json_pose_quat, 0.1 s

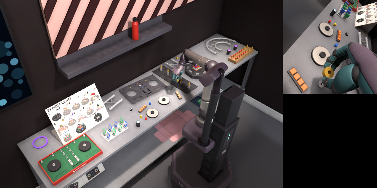R 450 -86 167, 0 0 -100, -3 100 0, 17, tips 13 31 124, 23 63 125, 6 63 125, -10 43 56, -22 42 51. Base. Camera -704 1271 1588, 57 -48 -67, -65 -76 -1
{"arm": {"position": [0.450, -0.086, 0.167], "rotation": [0.001, 0.016, -1.000, -0.002], "gripper": 0.017, "thumb": [0.013, 0.031, 0.124], "index": [0.023, 0.063, 0.125], "middle": [0.006, 0.063, 0.125], "ring": [-0.010, 0.043, 0.056], "little": [-0.022, 0.042, 0.051]}, "base": [0.000, 0.000, 0.000]}

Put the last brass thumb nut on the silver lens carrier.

{"arm": {"gripper": 0.002, "thumb": [0.016, 0.050, 0.118], "index": [0.022, 0.052, 0.122], "middle": [0.006, 0.055, 0.122]}, "base": [0.001, -0.055, 0.000]}
